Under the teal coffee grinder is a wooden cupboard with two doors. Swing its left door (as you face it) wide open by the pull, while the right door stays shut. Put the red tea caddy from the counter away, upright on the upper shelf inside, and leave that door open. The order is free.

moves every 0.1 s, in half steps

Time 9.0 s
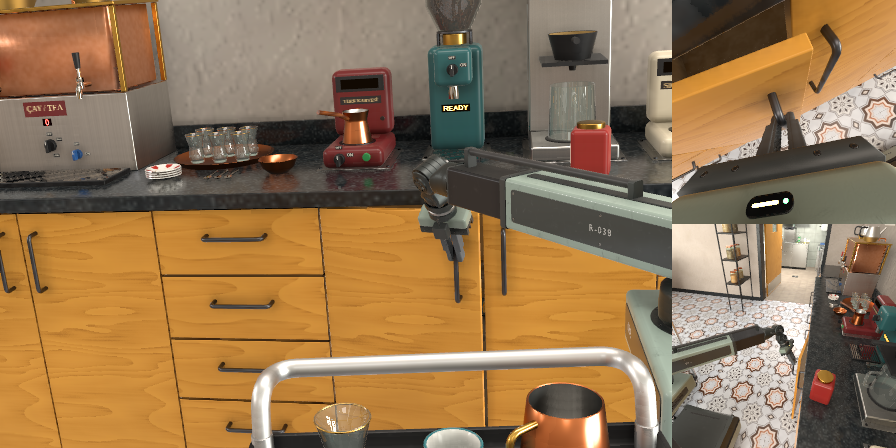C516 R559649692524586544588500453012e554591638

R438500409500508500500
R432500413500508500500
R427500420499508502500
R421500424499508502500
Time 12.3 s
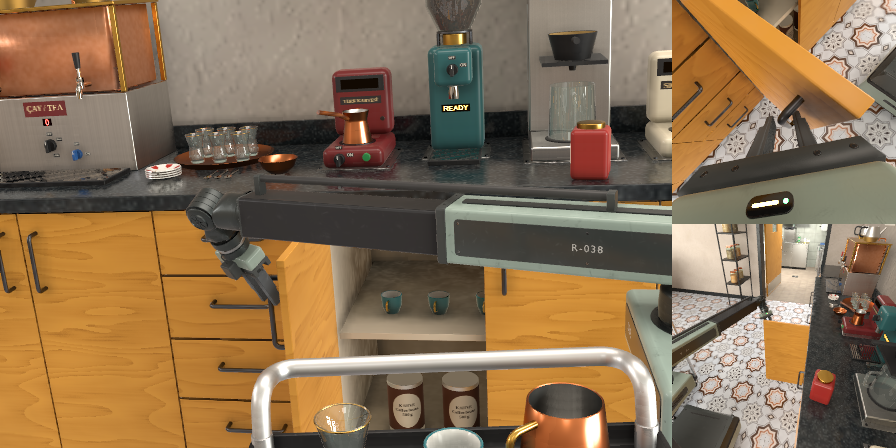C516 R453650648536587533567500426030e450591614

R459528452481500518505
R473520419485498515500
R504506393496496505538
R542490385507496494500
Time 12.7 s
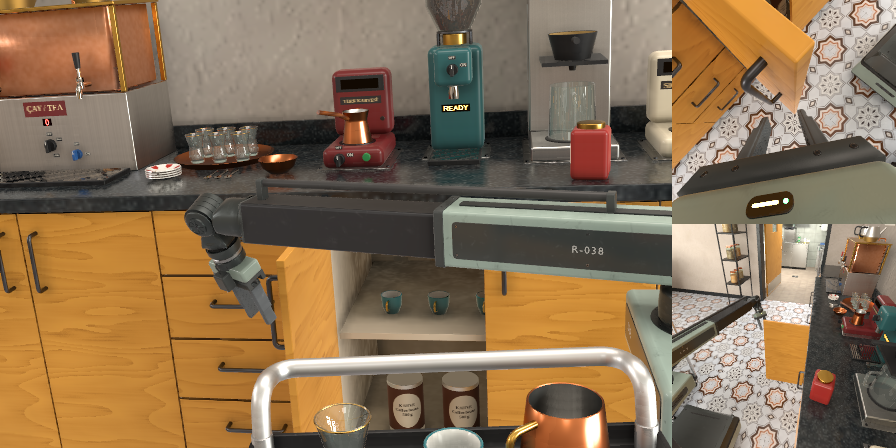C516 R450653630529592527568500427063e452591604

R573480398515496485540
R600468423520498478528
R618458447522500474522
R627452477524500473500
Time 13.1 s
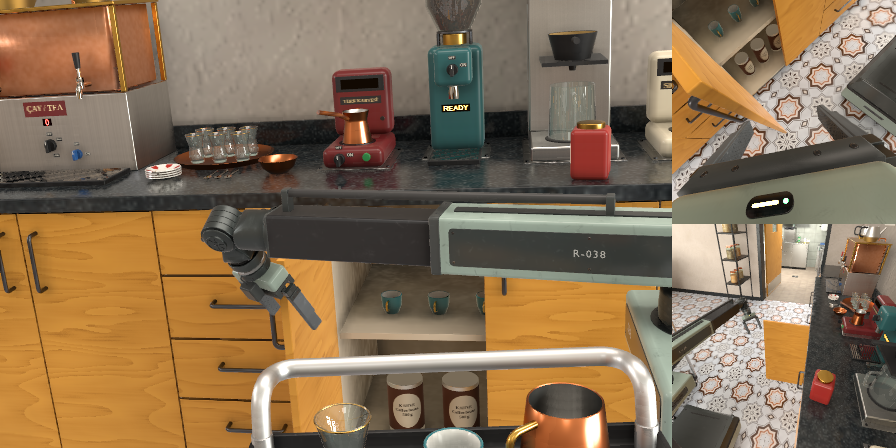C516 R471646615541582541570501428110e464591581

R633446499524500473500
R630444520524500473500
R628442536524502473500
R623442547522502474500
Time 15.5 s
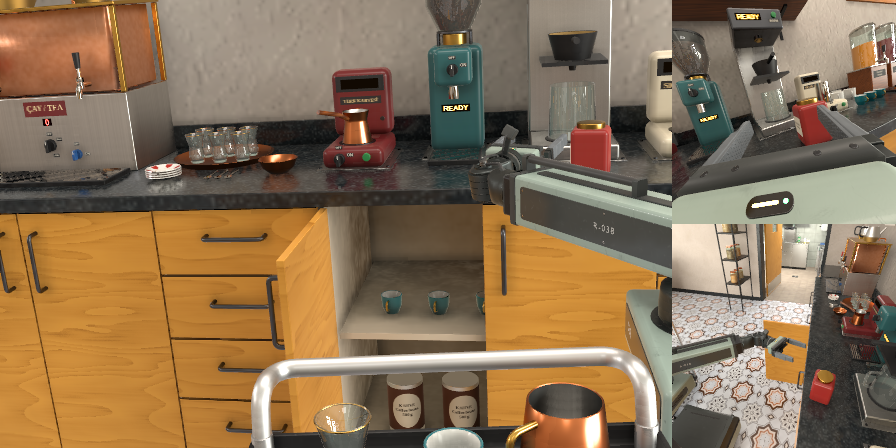C516 R609580690558483580581501441110e577591614

R613448561519482486500
R614450559518480488500
R611454555517478490500
R604460552515480491500
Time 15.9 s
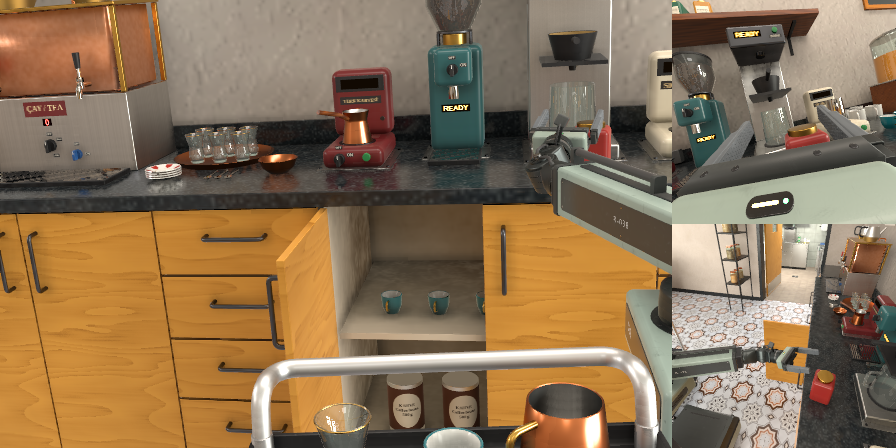C516 R632570702544469584589501454110e603591621

R588470543512482492500
R554482527
R524492510
hold
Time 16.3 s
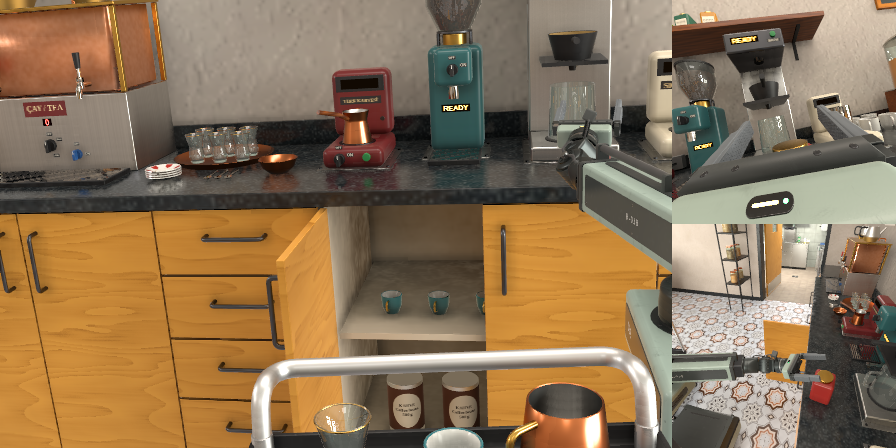C516 R641567707538464585591500459110e617591625

hold
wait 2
R504520510492500503500
R509544521482500507500
R513564531476498511500
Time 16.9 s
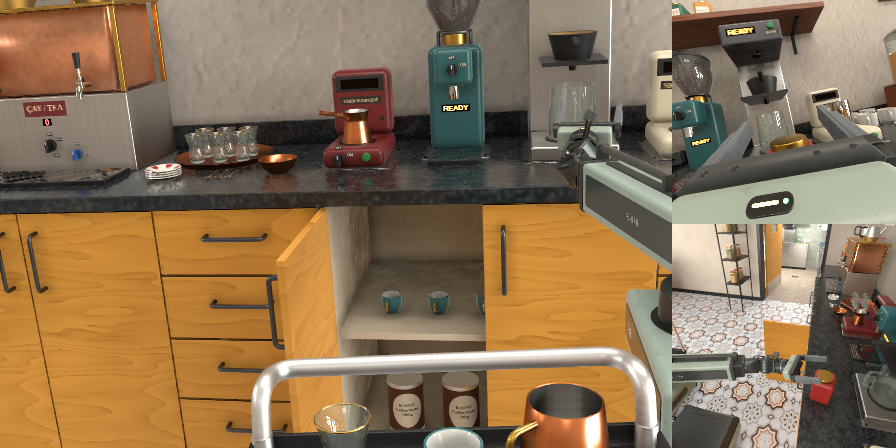C516 R642571709539470587591500459110e617591626

R514572534470500514500
R515574532470500514500
R512570529473500513500
R509556521478500510500
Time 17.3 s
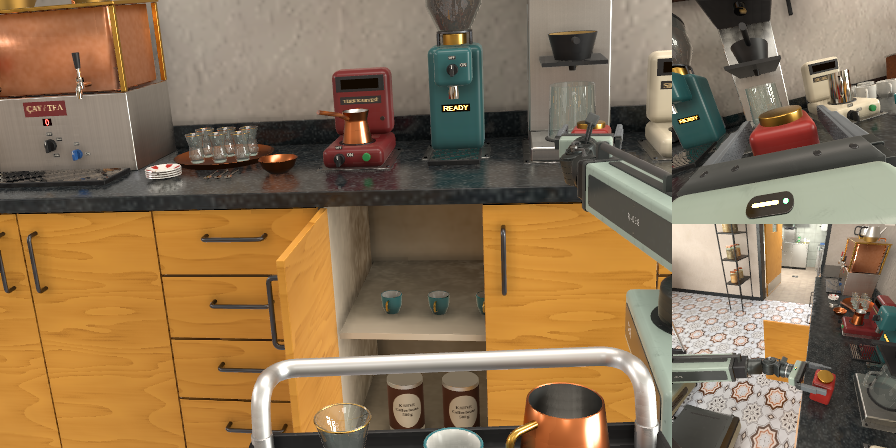C516 R645585715540491591591500460110e619591630

R506546516482500507500
R503528508
hold
hold
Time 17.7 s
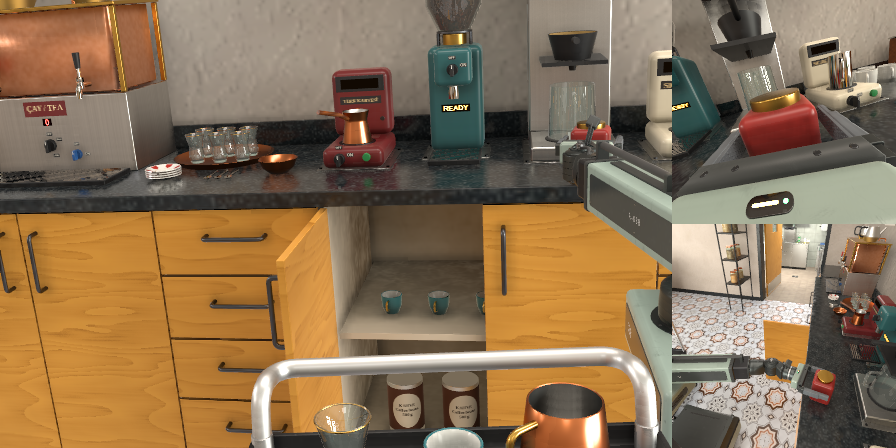C516 R646591717540500591591500460110e620591632

R500502500500500500460
R500500500500500500460
R500500500500500500460
R500500500500500500460
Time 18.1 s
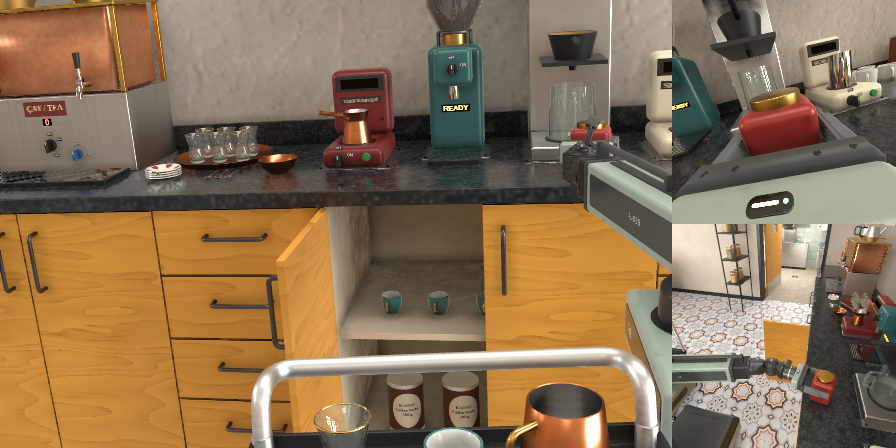C516 R646591717540500591591500460092e620591632

R500500500500500500460
R500500500500500500490
R498498499501500498490
R484480497508500497490
R462462497516498494500
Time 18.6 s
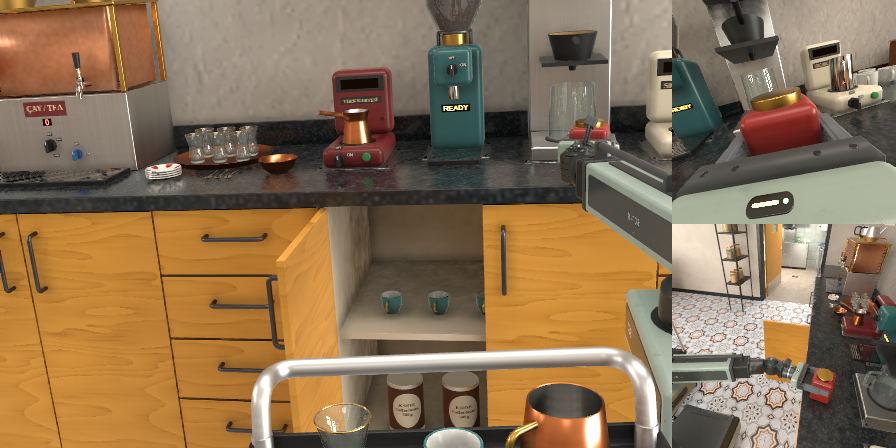C516 R644589717540497591592500460085e619591631

R429466494513496495500
R400480490508496497500
R385492489503496499500
R385498489500494500500
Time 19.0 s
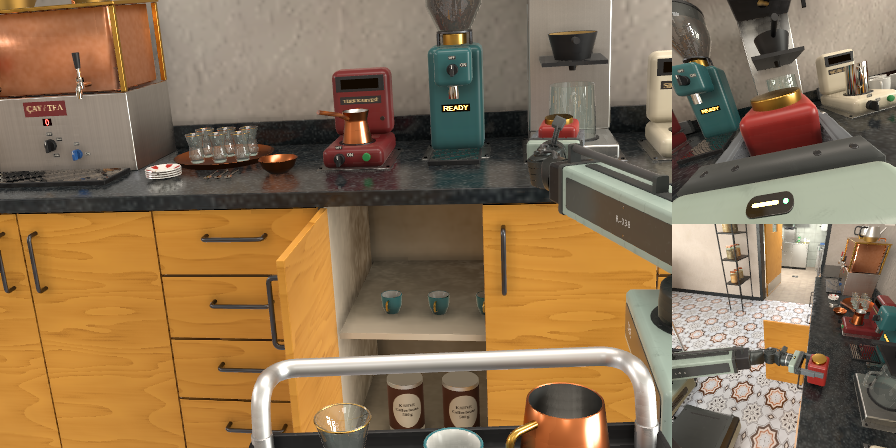C516 R626585716538491592592500462085e605591630

R384500488500492500500
R383498490
R383498490500494500500
R383500490500494500500
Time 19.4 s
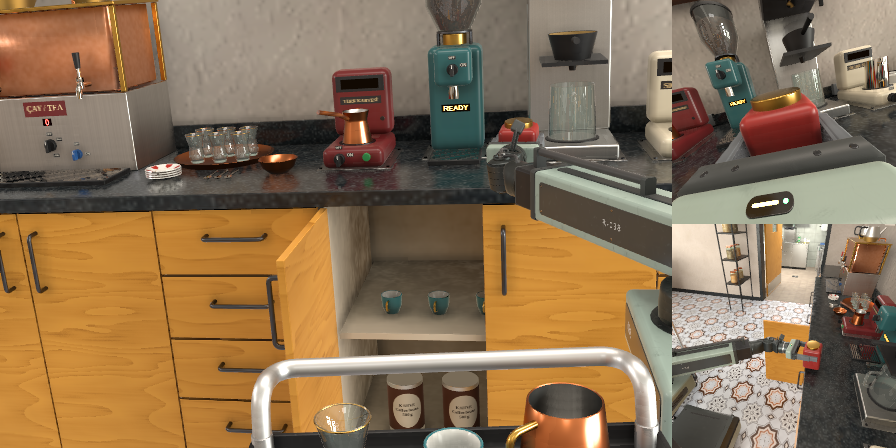C516 R602585713535491593594500465085e587591627

R384500488500492500500
R385500491
R385498491500494500500
R385498491500494500500
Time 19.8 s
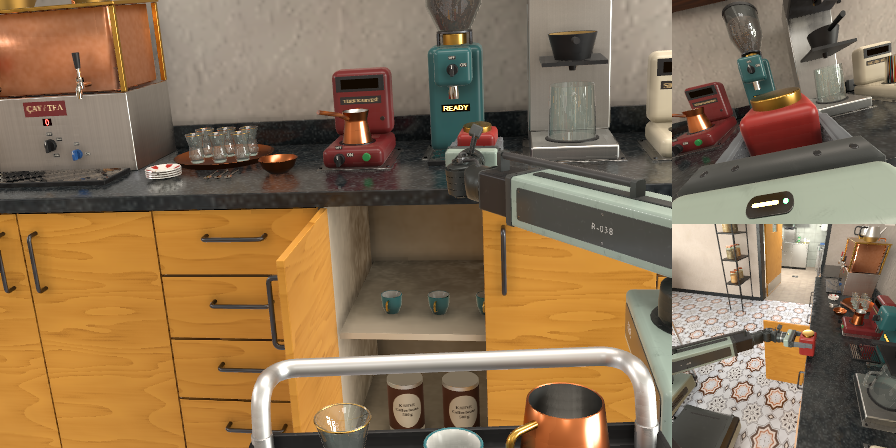C516 R575585711530491595595500469085e568591626

R385498489500494500500
R384500488500494500500
R385500489500492500500
R384498488500492500500
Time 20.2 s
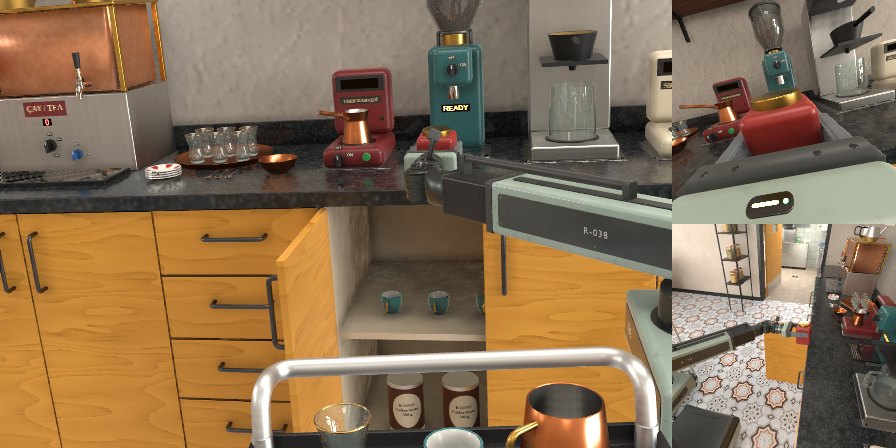C516 R551585709526492596596500474085e549591624

R385498489500494500500
R387498490500494500500
R400498490500494500500
R422498493
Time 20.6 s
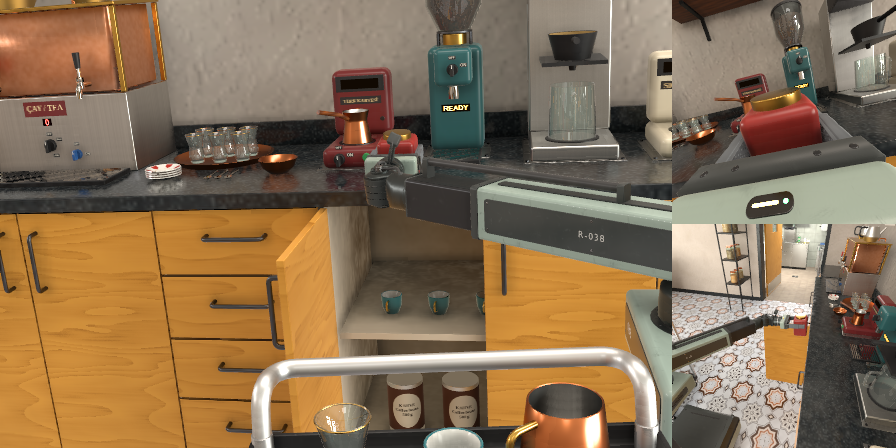C516 R529585707523491597597500477085e531591623

R456498497
R486500498500498500500
hold
hold
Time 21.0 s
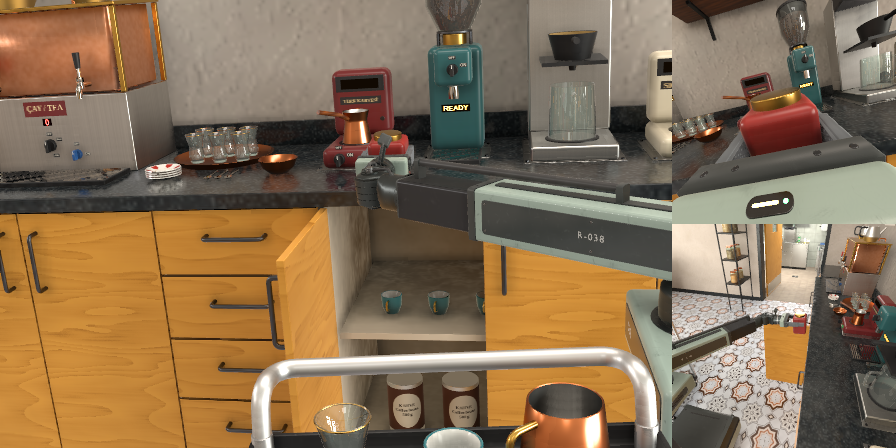C516 R525585706522491597598500478085e527591623

hold
R500502500
R500508500e500510500
R500516500e500520500
R500524500e500528500
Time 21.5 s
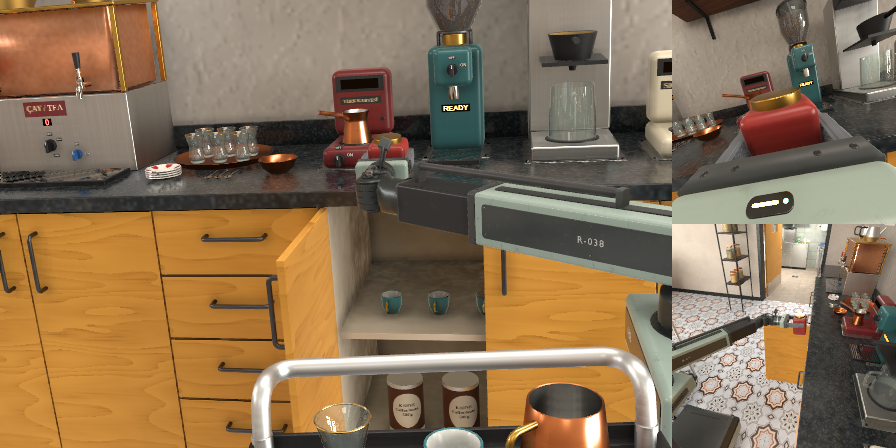C516 R525588706522491597598500478085e527593623

R500528500e500532500
R500536500e500536500
R500542500e500542500
R500550500e500544500
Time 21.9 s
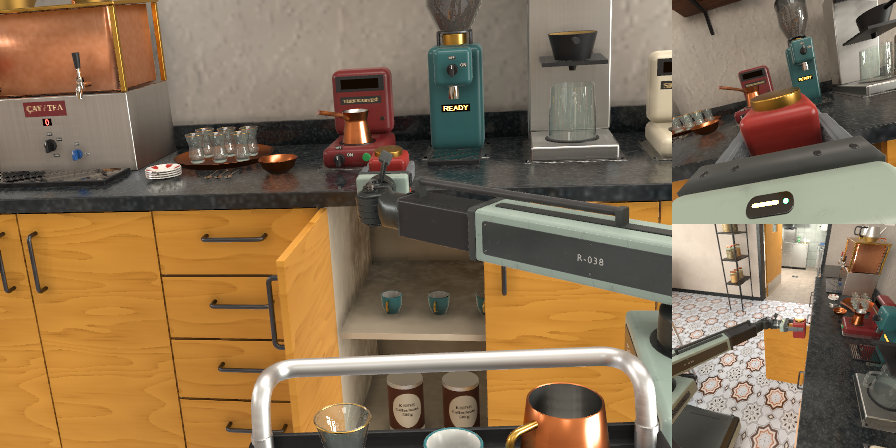C516 R525596706522491597597500478085e527600623

R500554500e500546500
R500556500e500546500
R500554500e500546500
R500552500e500546500
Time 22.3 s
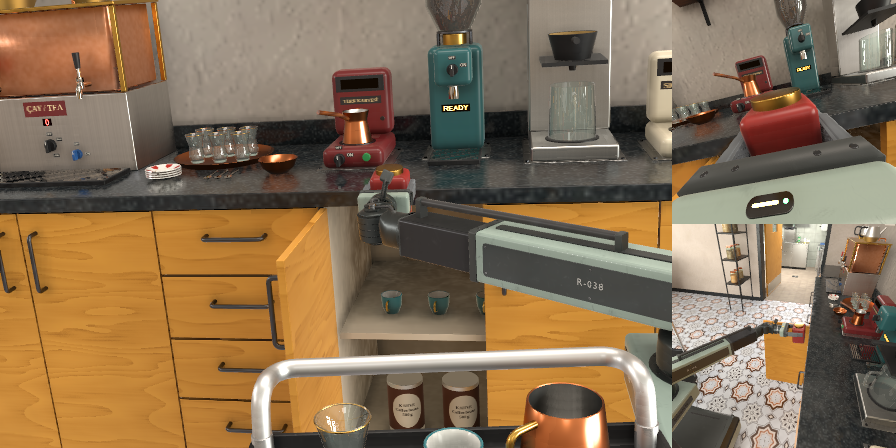C516 R525607706522493597597500478085e527610623

R500550500e500546500
R501550498e500546500
R501548498e500546500
R500552500e500546500
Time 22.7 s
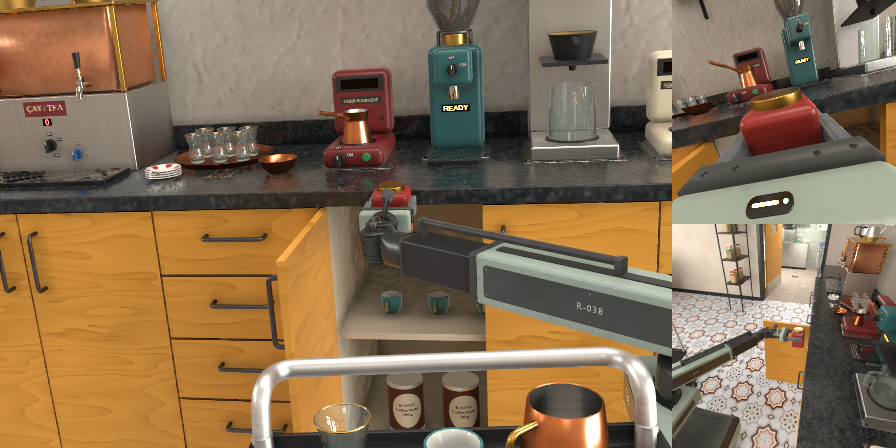C516 R525616706522493597598500478085e527620623

R500552500e500546500
R500550500e500546500
R500550500e500546500
R502548501e500546500
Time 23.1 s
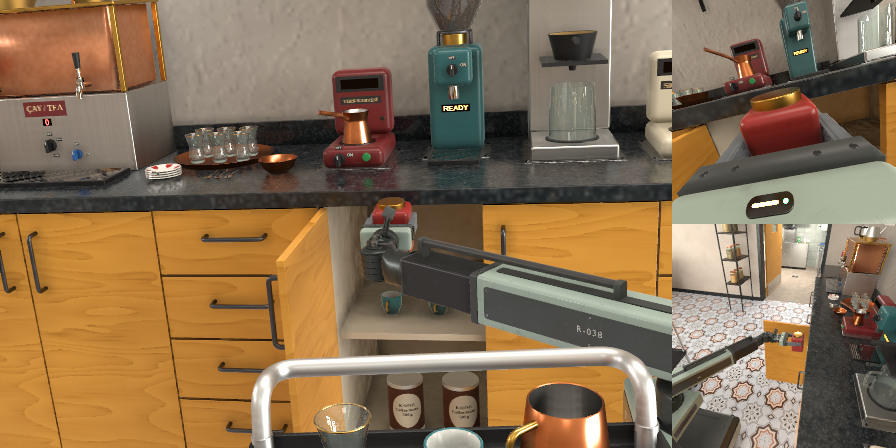C516 R525627706522493597597500478085e527630623

R502548501e500546500
R500550500e500546500
R500552500e500546500
R500552500e500546500
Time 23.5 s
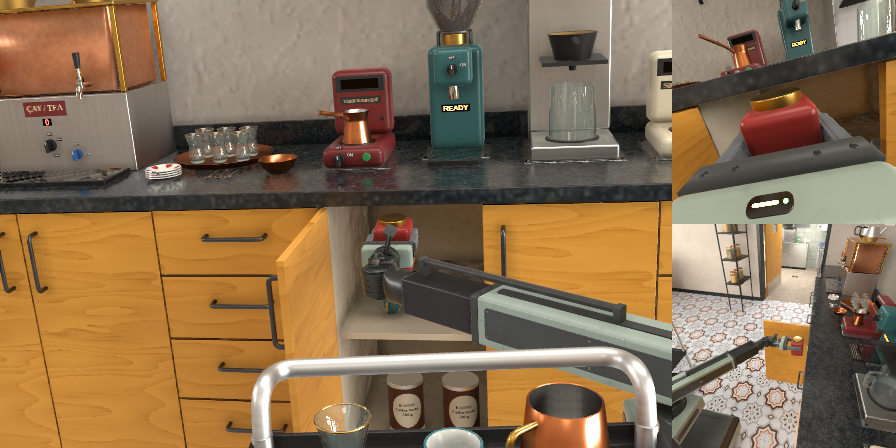C516 R525637706522493597597500478085e527640623

R500548500e500546500
R500548500e500546500
R500550500e500546500
R500550500e500546500
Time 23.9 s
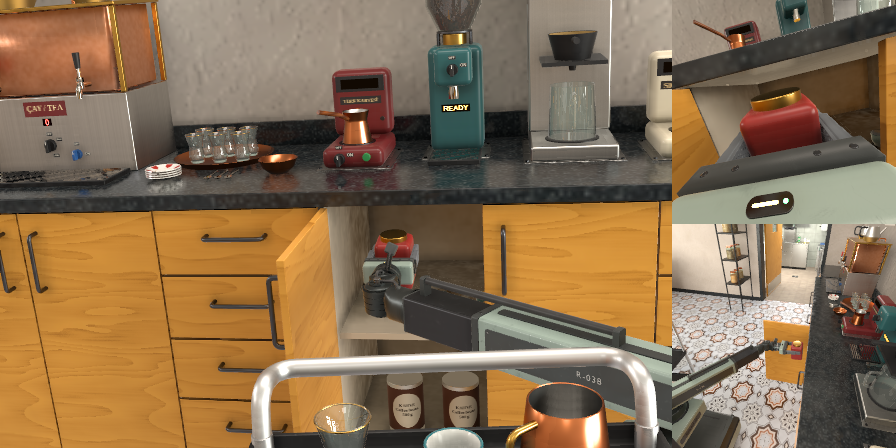C516 R525647706522493597597500478085e527650623

R500550500e500546500
R500550500e500546500
R500550500e500546500
R500550500e500546500
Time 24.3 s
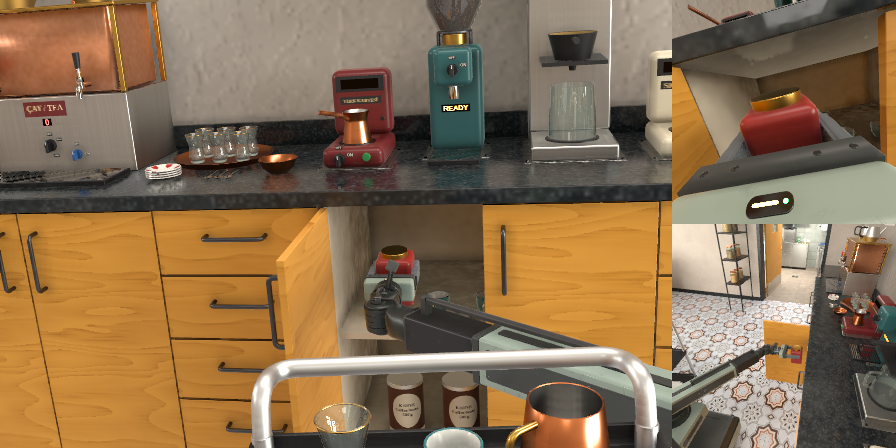C516 R525657707522493597597500478085e527660623

R501550498e500546500
R501550498e500546500
R500550500e500546500
R500548500e499546502
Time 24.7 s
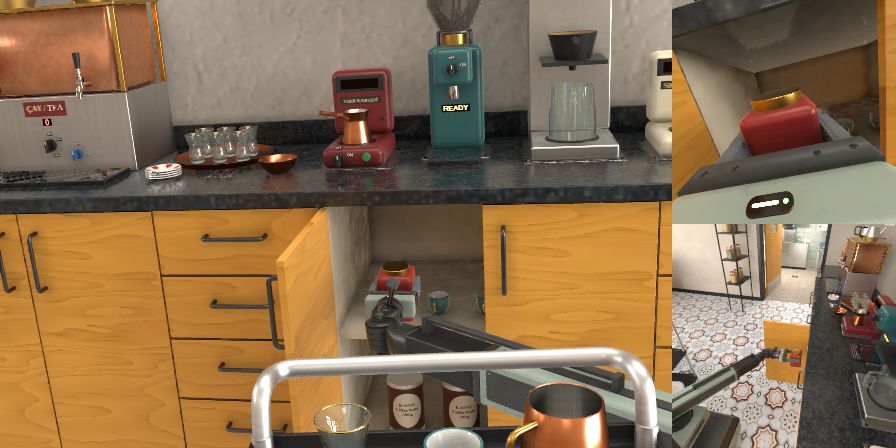C516 R525667706522493597598500478085e527670623

R500550500e500546500
R500550500e500546500
R500550500e500546500
R500548500e500546500
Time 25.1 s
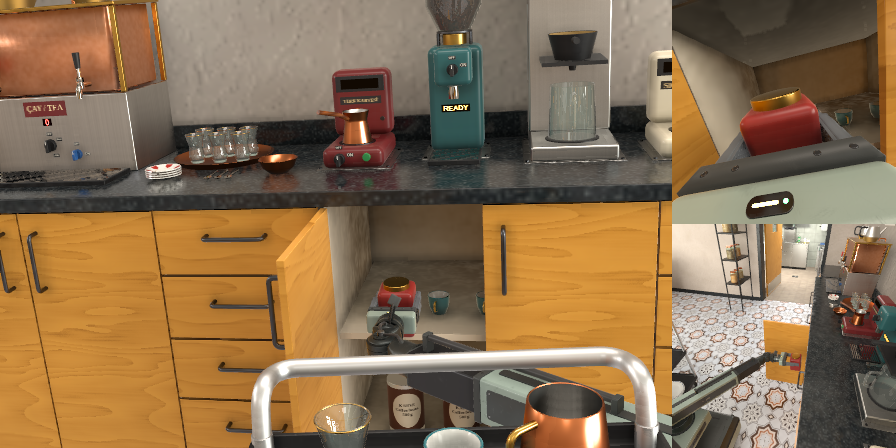C516 R525677706522493597597500478085e527680623

R500542500e500546500
R500538500e500546500
R500530500e500536500
R502522501e500524500
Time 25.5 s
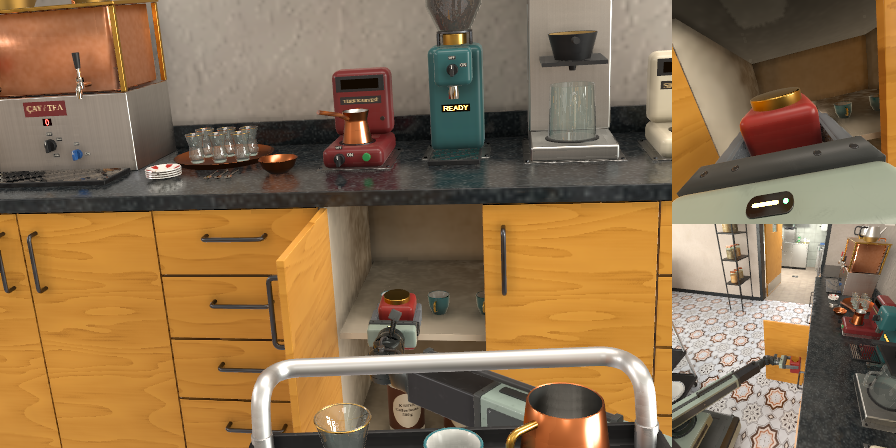C516 R525684706522491597597500478085e527689623

R502512501e500514500
R500506500e500508500
hold
hold
R502500505
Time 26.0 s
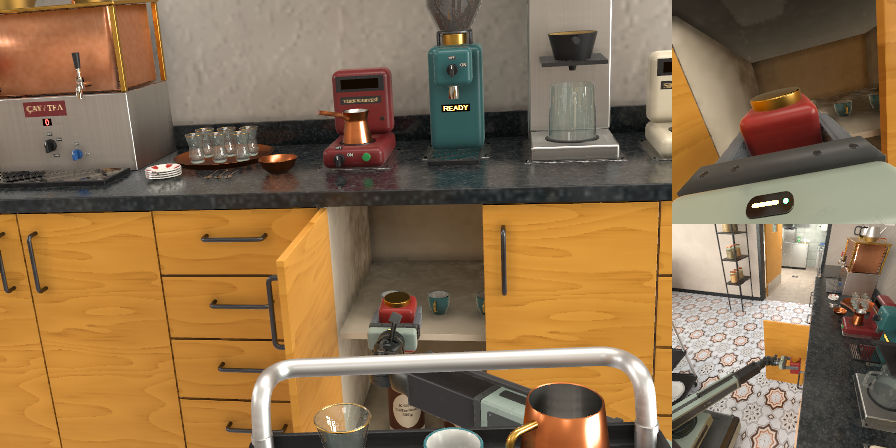C516 R525685706522491597597500478085e527691623

R508500532
R515500563
R518500590
R522500603
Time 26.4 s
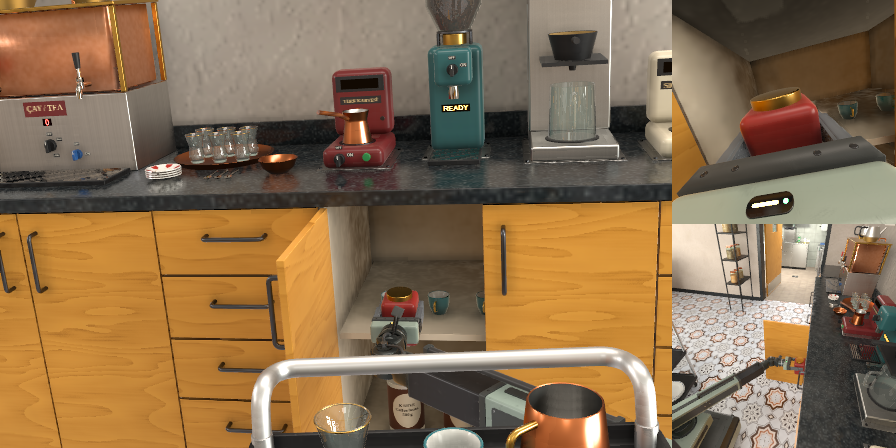C516 R528685718523491597597500477085e528691634

R522500603
R522500598
R520500591
R518502581498500499500
